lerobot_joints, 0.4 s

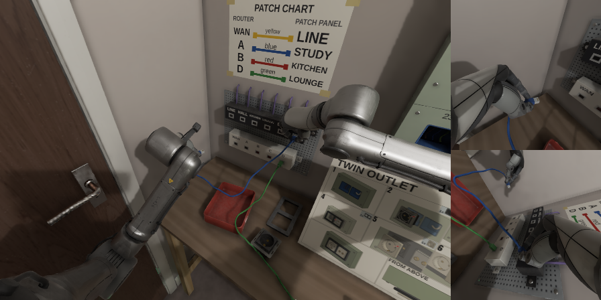R joints 73 43 -62 111 48 -59 5, 703 -1 1084, 55 -9 -83, 28 96 8, 1, tips 16 38 134, 17 61 135, 7 48 67, -11 47 60. L joints 22 24 -9 124 -1 -98 87, 644 316 990, 51 -33 -80, -56 -83 -2, 2, tips 16 -37 134, 18 -62 135, 7 -49 68, -11 -46 60. Torso joints 717. Base. Head 19 37. Camera 137 29 1430, 76 26 -60, 32 -95 0
{"right_j1.pos": 73.3, "right_j2.pos": 43.3, "right_j3.pos": -62.2, "right_j4.pos": 111.5, "right_j5.pos": 48.0, "right_j6.pos": -58.9, "right_j7.pos": 5.5, "right_grip.pos": 1, "right_thumb_x.pos": 16.4, "right_thumb_y.pos": 37.9, "right_thumb_z.pos": 134.3, "right_index_x.pos": 17.4, "right_index_y.pos": 61.0, "right_index_z.pos": 135.2, "right_middle_x.pos": 7.2, "right_middle_y.pos": 48.4, "right_middle_z.pos": 67.4, "right_ring_x.pos": -11.1, "right_ring_y.pos": 47.2, "right_ring_z.pos": 59.6, "left_j1.pos": 22.2, "left_j2.pos": 23.9, "left_j3.pos": -9.2, "left_j4.pos": 124.3, "left_j5.pos": -0.7, "left_j6.pos": -98.1, "left_j7.pos": 86.6, "left_grip.pos": 2, "left_thumb_x.pos": 16.4, "left_thumb_y.pos": -37.0, "left_thumb_z.pos": 133.7, "left_index_x.pos": 18.1, "left_index_y.pos": -61.6, "left_index_z.pos": 134.9, "left_middle_x.pos": 7.1, "left_middle_y.pos": -48.7, "left_middle_z.pos": 67.9, "left_ring_x.pos": -11.0, "left_ring_y.pos": -46.4, "left_ring_z.pos": 60.2, "t1.pos": 716.9, "forward.pos": 0.0, "left.pos": 0.0, "turn_left.pos": 0.0, "pan.pos": 19.0, "tilt.pos": 36.8}

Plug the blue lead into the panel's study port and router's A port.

{"right_j1.pos": 73.5, "right_j2.pos": 43.0, "right_j3.pos": -62.2, "right_j4.pos": 110.7, "right_j5.pos": 48.3, "right_j6.pos": -58.7, "right_j7.pos": 5.2, "right_grip.pos": 0, "right_thumb_x.pos": 24.5, "right_thumb_y.pos": 73.0, "right_thumb_z.pos": 117.5, "right_index_x.pos": 24.8, "right_index_y.pos": 26.3, "right_index_z.pos": 115.5, "right_middle_x.pos": 7.1, "right_middle_y.pos": 48.9, "right_middle_z.pos": 67.0, "right_ring_x.pos": -10.8, "right_ring_y.pos": 46.6, "right_ring_z.pos": 59.4, "left_j1.pos": 22.3, "left_j2.pos": 23.9, "left_j3.pos": -9.2, "left_j4.pos": 124.1, "left_j5.pos": -0.7, "left_j6.pos": -98.0, "left_j7.pos": 86.5, "left_grip.pos": 0, "left_thumb_x.pos": 22.4, "left_thumb_y.pos": -52.0, "left_thumb_z.pos": 128.8, "left_index_x.pos": 19.4, "left_index_y.pos": -47.3, "left_index_z.pos": 129.7, "left_middle_x.pos": 7.1, "left_middle_y.pos": -48.6, "left_middle_z.pos": 68.0, "left_ring_x.pos": -11.0, "left_ring_y.pos": -46.9, "left_ring_z.pos": 59.6, "t1.pos": 716.9, "forward.pos": -0.1, "left.pos": 0.1, "turn_left.pos": 0.0, "pan.pos": 18.9, "tilt.pos": 36.8}
